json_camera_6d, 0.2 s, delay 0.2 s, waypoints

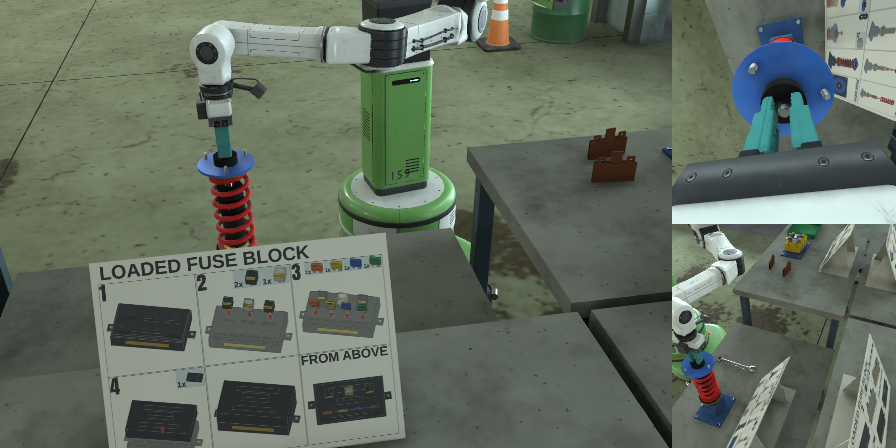R -240 -161 1586, 3 85 52, 15 51 -85, 18. Base. Camera 1079, -4 -85 -53
{"arm": {"position": [-0.240, -0.161, 1.586], "rotation": [0.988, -0.107, 0.111, 0.150, 0.509, -0.847], "gripper": 0.018}, "base": [0.000, 0.000, 0.000]}

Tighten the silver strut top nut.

{"arm": {"position": [-0.240, -0.161, 1.586], "rotation": [0.990, -0.102, 0.100, 0.138, 0.506, -0.851], "gripper": 0.027}, "base": [0.000, 0.000, 0.000]}
